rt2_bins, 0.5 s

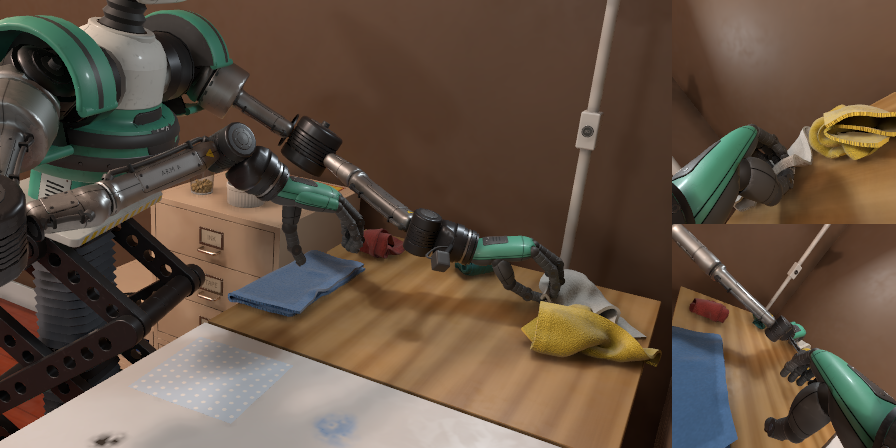R 454 -80 293, 22 15 -96, 79 56 26, 60, tips 15 9 125, 21 84 125, 4 84 125, -12 85 121, -28 87 109. L 788 77 209, 65 7 -76, -75 -8 -65, 9, tips 17 -41 120, 21 -62 123, 4 -67 124, -13 -67 121, -28 -69 109. Base. Camera 694 -1023 670, -22 92 -33, 97 25 7

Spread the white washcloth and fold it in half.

0 128 128 128 128 128 128 96 128 128 128 128 128 128 128 128 128 128 128 128 128 128 128 125 128 126 129 124 128 255 128 124 128 128 133 127 128 133 128 128 133 128 128 132 128 128 128 128
